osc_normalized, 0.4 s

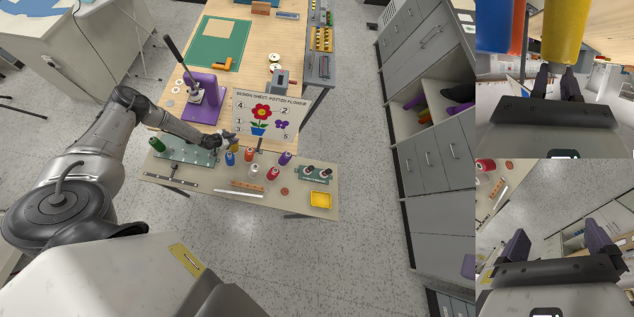R 384 -347 603, 0 0 -100, 0 -100 0, 94. L 511 310 135, 77 -34 -54, 40 92 0, 25. Base. Head 39 69. Camera 203 35 895, 28 23 -93, 63 -77 0

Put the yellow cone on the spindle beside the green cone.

[0.000, 0.000, 0.000, 0.000, 0.000, 0.000, -1.00, -0.150, 0.131, 0.148, 0.000, 0.000, 0.000, 0.57, 0.000, 0.000, 0.000, 0.000, 0.000]
